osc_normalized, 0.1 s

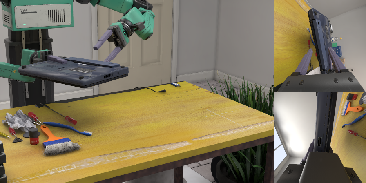R 477 -58 880, 98 17 4, 4 0 -100, 27. L 501 69 913, 44 -78 -43, 3 -47 88, 56. Camera 1812 -553 1230, -83 48 -29, 50 87 1

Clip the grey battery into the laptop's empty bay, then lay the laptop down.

[0.000, 0.000, 0.000, 0.000, 0.000, 0.000, 1.00, 0.012, -0.021, -0.037, -0.189, -0.011, -0.044, -0.39]
